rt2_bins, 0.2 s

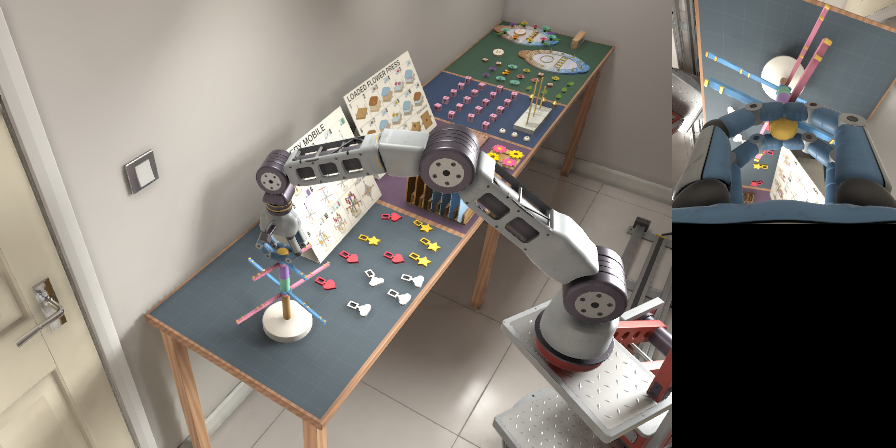R 793 -466 1029, 1 1 -100, 71 -71 0, 0, tips 19 -6 129, 18 6 129, -18 5 128, -18 -8 128. Base. Camera 1164 559 2047, -34 -68 -64, -89 45 0

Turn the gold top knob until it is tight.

0 128 128 128 128 128 116 255 128 128 128 128 128 128 128 128 128 128 128 128 128 128 128
